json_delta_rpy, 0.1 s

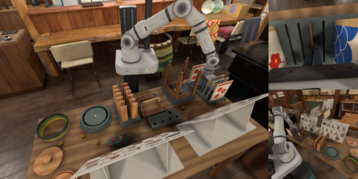R 326 520 36, 3 2 -100, 96 27 3, 3. Base. Camera 1044 -35 693, -74 4 -67, 7 100 -2

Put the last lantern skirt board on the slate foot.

{"arm": {"position": {"x": 0.1, "y": 0.1, "z": 5.4}, "grip": 0.00}}
